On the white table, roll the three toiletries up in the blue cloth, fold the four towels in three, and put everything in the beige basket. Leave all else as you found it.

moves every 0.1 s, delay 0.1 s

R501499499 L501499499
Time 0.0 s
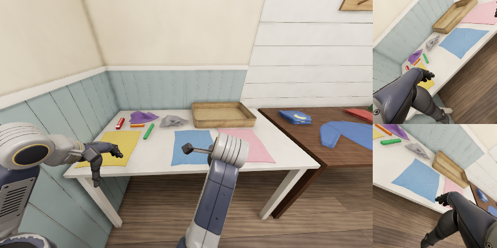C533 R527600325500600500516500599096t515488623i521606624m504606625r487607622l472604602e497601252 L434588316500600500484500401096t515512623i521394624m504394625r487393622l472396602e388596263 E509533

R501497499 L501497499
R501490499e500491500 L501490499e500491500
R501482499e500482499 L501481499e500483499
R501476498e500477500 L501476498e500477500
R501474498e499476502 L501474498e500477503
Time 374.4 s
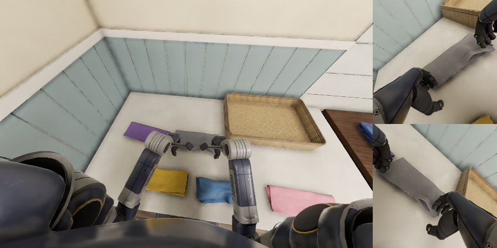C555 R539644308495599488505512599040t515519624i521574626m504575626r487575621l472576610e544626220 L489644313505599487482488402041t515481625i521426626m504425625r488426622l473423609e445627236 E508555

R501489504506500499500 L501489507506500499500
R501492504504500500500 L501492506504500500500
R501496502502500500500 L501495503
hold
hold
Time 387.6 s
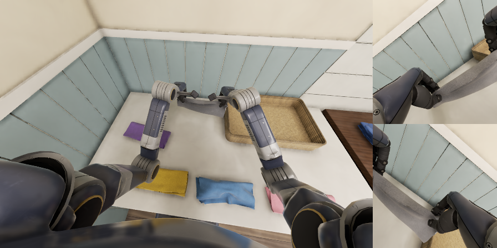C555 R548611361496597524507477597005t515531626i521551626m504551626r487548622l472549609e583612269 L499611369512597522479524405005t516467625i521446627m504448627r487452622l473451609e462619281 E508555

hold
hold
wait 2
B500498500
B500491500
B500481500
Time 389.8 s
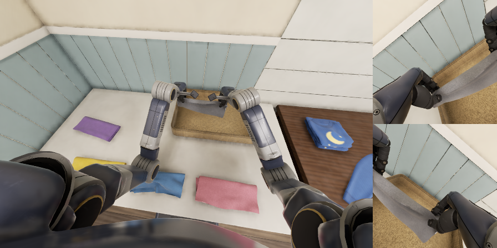C555 R547611361496597524507477597005t515531626i521551626m504551626r487548622l472549609e582612269 L498611369512597522479524405005t516467625i521446627m504448627r487452622l473451609e460619281 E508555

B500484501
hold
hold
hold
hold
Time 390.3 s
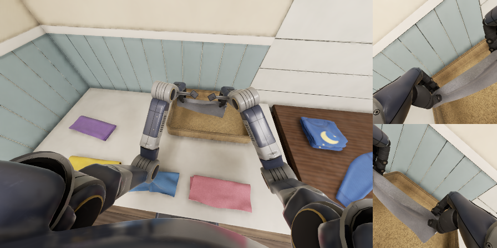C555 R547611361496597524507477597005t515531626i521551626m504551626r487548622l472549609e583612269 L498611369512597522479524405005t516467625i521446627m504448627r487452622l473451609e462619281 E508555

hold
hold
hold
hold
hold
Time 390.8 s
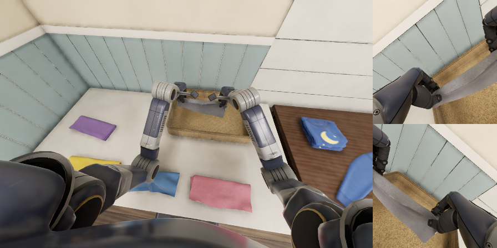C555 R548611361496597524507477597005t515531626i521551626m504551626r487548622l472549609e583612269 L499611369512597522479524405005t516467625i521446627m504448627r487452622l473451609e462619281 E508555

hold
hold
R502500507501500500500 L502500507501500500500
R504500517502500500500 L504500517502500500500
R506502524502500500500 L505502525502500500500
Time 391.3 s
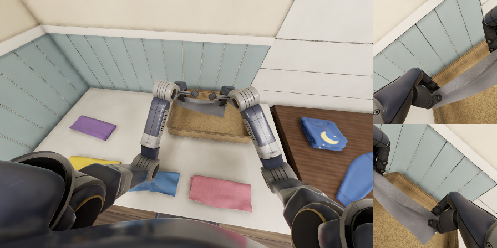C555 R549611365497597525507475597005t515531626i521551626m504551626r487548622l472549609e583611271 L500611373512597523479525405005t515467625i521446627m504448627r487452622l473451609e462618283 E508555

R506504528503500500500 L505504529503500499500
R507505529504501500500 L506505529504500499500
R506506528504501500500 L506506528504500499500
R506507527504500499500 L505507528503500499500
R505508527504500499500 L504508528503500499500
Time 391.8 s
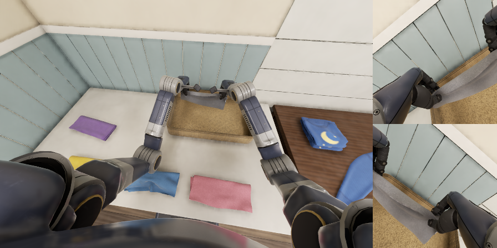C555 R552615381497595530507470595005t515531626i521551626m504551626r487548622l472549609e582607276 L504615390514595527479530407005t516467625i521446627m504448627r487452622l473451609e464614290 E508555

R505509527504500500500 L504510527504500499500
R505511527504500500500e499491511 L504511527505500499500
R505513527504500500500e498491511 L504513527505500499500
R505516526505500500500e494492511 L504516527504500499500
R504520524505500500500e492494509 L503520524504500499500
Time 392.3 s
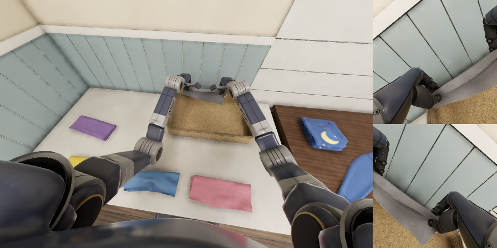C555 R555622397497593536507464593005t515532626i521551626m504551627r487548622l472549609e581603282 L506622406515593533479536409005t516467625i521446627m504448627r487452622l473451609e465609296 E508555

R503522521505501499500e491495509 L503521520505499499500
R502522514 L502522514
R501521507502500500500 L501521508502500499500
R501517503 L500517504
R500513500 L500513501501500500500
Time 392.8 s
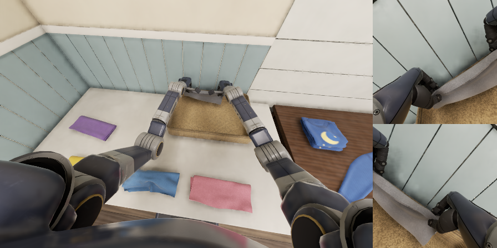C555 R557633405498591540507460591005t515532626i521551626m504552627r487548622l472549609e577601284 L508634413516591537480540411005t516466625i521446627m504448627r487452622l473451609e466606298 E508555

R500507499 L499506499
hold
hold
L500500499
hold
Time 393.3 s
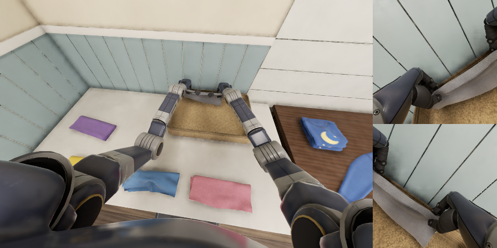C555 R557636405498591541507460591005t515532626i521551626m504552627r487548622l472549609e576602284 L508636414516591538480540411005t516466625i521446627m504448627r487452622l473451609e466606298 E508555

hold
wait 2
L499498498
hold
R500498499
L500499499
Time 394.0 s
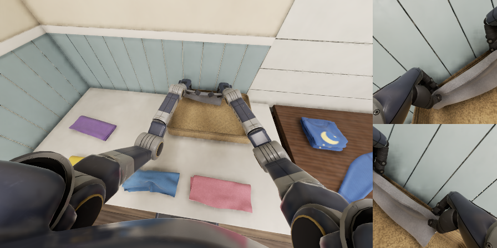C555 R557636405498591541507460591005t515532626i521551626m504552627r487548622l472549609e576602284 L508636414516591538480541411005t516466625i521446627m504448627r487452622l473451609e466606298 E508555

hold
hold
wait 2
R499505497 L499504498
R500510496 L499509497
R499513494 L499512494
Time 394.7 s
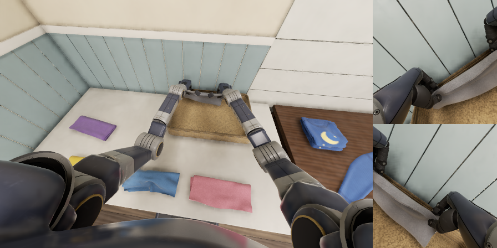C555 R557638405498591541507460591005t515532626i521551626m504552627r487548622l472549609e576603284 L508638413516591538480540411005t516466625i521446627m504448627r487452622l473451609e466607297 E508555

R499513491500500500500 L499512492500500500500
R498512488499500500500 L498512488499500501500
R498508486498500500500 L497509486498500501500
R498506487 L497506487
R498503490499500500500 L498503490499500500500
